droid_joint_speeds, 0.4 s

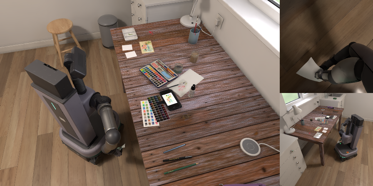R joints 70 129 1 122 -74 44 73, -11 -320 143, 74 21 -64, -33 -71 -62, 0, tips 12 32 106, 15 43 106, 5 37 58, -9 35 51. Torso joints 181. Camera -445 -796 1635, 53 34 -78, 52 -85 -2

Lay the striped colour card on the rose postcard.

[-0.03, 0.00, 0.02, 0.01, -0.01, 0.00, 0.01, 1.00, 0.000, 0.000, 0.000, 0.000, 0.000, 0.000, 0.000, 0.000, 0.000, 0.000, 0.000, 0.000, 0.067]
